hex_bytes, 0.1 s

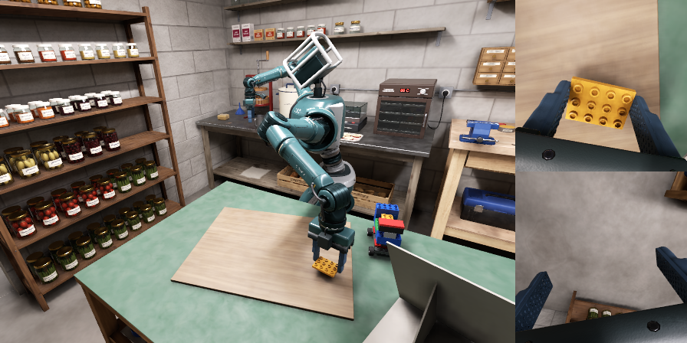R -55 379 1633, 0 100 0, -13 0 -99, 110. L 171 548 577, -1 100 1, 77 1 -64, 63. Base. Camera 597, -2 41 91, 100 5 0

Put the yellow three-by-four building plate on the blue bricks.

8008008008008008000008B78317497FF7FF7B784A800800800
